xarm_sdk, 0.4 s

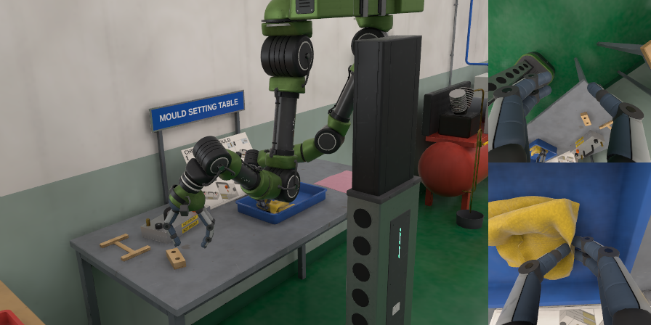R 513 -106 37, 0 -1 -100, -3 100 -1, 0, tips 0 -7 145, 12 8 148, -12 9 147. L 67 629 297, 0 0 -100, 74 67 0, 54, tips 0 36 145, 12 -35 146, -12 -36 146. Base. Camera -819 1254 833, 70 -65 -30, -69 -72 -5
right.set_servo_cartesian([513.4, -106.1, 37.2, -179.7, 0.1, -178.5])
right.set_gripper_position(0)
right.move_thumb(0.0, -6.7, 144.9)
right.move_index(11.5, 8.1, 147.9)
right.move_middle(-11.5, 8.7, 146.8)
left.set_servo_cartesian([66.8, 628.5, 296.6, -179.9, -0.1, 132.4])
left.set_gripper_position(366)
left.move_thumb(0.0, 36.1, 145.3)
left.move_index(11.5, -34.8, 146.4)
left.move_middle(-11.5, -35.6, 146.4)
base.move(0.0, 0.0, 0.0)

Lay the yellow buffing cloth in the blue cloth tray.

right.set_servo_cartesian([512.8, -93.8, 29.9, -179.9, 0.3, -178.6])
right.move_thumb(0.0, 21.6, 126.3)
right.move_index(11.5, -18.9, 133.2)
right.move_middle(-11.5, -15.4, 133.9)
left.set_servo_cartesian([66.8, 628.2, 296.7, -179.9, 0.0, 132.4])
left.set_gripper_position(364)
left.move_thumb(0.0, 35.9, 145.2)
left.move_index(11.5, -35.1, 146.5)
left.move_middle(-11.5, -35.6, 146.3)
